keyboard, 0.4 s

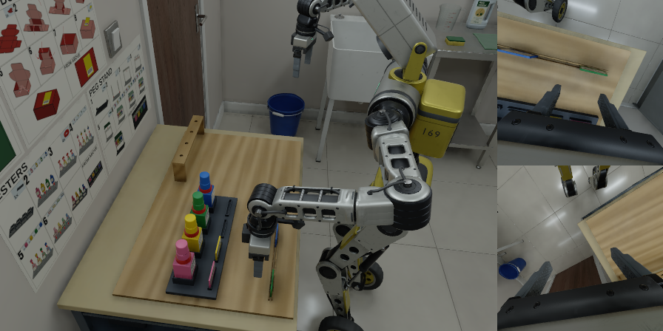R 201 604 1272, 0 100 0, -43 0 -90, 110. L 46 808 601, 0 100 0, -13 0 -99, 70. Base. Camera 899, 1 64 77, 100 -2 0

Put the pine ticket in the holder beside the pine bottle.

L> d29 f18 s18
